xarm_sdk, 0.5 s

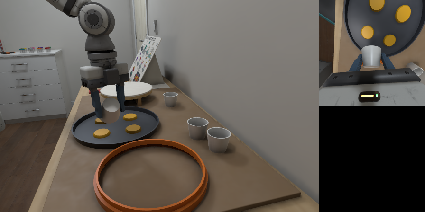R 628 19 111, 3 -3 -100, 76 66 0, 55. Camera 787 -482 316, -5 93 -36, 100 4 -3
arm.set_servo_cartesian([628.0, 19.4, 111.2, 179.9, 2.6, 130.9])
arm.set_gripper_position(424)

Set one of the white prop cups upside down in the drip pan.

arm.set_servo_cartesian([648.6, 50.6, 116.7, 180.5, 19.0, 146.1])
arm.set_gripper_position(410)
